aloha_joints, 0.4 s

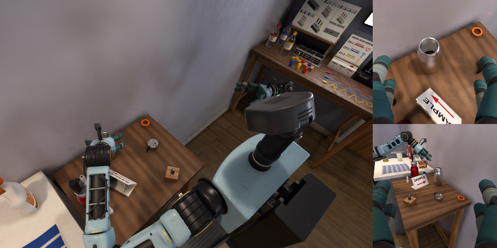R joints -5 27 54 124 -53 100 -134, 323 -304 332, 36 93 -7, 93 -36 4, 112, tips 19 -66 131, 19 66 131, -19 66 131, -19 -66 131. L joints 8 63 8 125 69 -74 99, 507 308 238, 66 -26 -71, -37 -93 0, 112, tips 19 66 131, 19 -66 131, -19 -66 131, -19 66 131. Torso joints 741. Base. Camera 1 401 951, 43 -46 -77, -63 -77 11
[0.146, 1.103, 0.144, 2.180, 1.201, -1.292, 1.729, 1.00, 0.019, 0.066, 0.131, 0.019, -0.066, 0.131, -0.019, -0.066, 0.131, -0.019, 0.066, 0.131, -0.094, 0.468, 0.948, 2.162, -0.932, 1.749, -2.331, 1.00, 0.019, -0.066, 0.131, 0.019, 0.066, 0.131, -0.019, 0.066, 0.131, -0.019, -0.066, 0.131, 0.741, 0.000, 0.000, 0.000]

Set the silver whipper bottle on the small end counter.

[0.179, 1.107, 0.090, 2.182, 1.172, -1.306, 1.790, 0.98, 0.019, 0.061, 0.131, 0.019, -0.061, 0.131, -0.019, -0.061, 0.131, -0.019, 0.061, 0.131, -0.094, 0.468, 0.948, 2.162, -0.932, 1.749, -2.331, 1.00, 0.019, -0.066, 0.131, 0.019, 0.066, 0.131, -0.019, 0.066, 0.131, -0.019, -0.066, 0.131, 0.741, 0.000, 0.000, 0.000]
